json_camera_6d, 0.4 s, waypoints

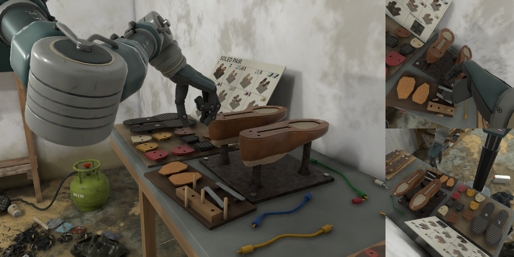R 8 -20 766, 3 94 33, 90 -17 40, 33, tips 15 22 124, 24 68 126, 6 70 126, -10 40 67, -21 39 60. Base. Camera 1226, 0 -95 -32
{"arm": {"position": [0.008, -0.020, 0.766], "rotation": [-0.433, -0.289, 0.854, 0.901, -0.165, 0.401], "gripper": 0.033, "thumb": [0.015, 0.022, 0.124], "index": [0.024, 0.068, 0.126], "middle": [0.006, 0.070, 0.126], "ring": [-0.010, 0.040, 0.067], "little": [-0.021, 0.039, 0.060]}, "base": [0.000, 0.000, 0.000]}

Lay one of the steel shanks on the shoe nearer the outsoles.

{"arm": {"position": [0.023, 0.077, 0.740], "rotation": [-0.401, -0.289, 0.869, 0.915, -0.174, 0.365], "gripper": 0.022, "thumb": [0.015, 0.029, 0.124], "index": [0.024, 0.063, 0.125], "middle": [0.006, 0.064, 0.125], "ring": [-0.010, 0.040, 0.067], "little": [-0.022, 0.039, 0.059]}, "base": [0.000, -0.001, 0.000]}
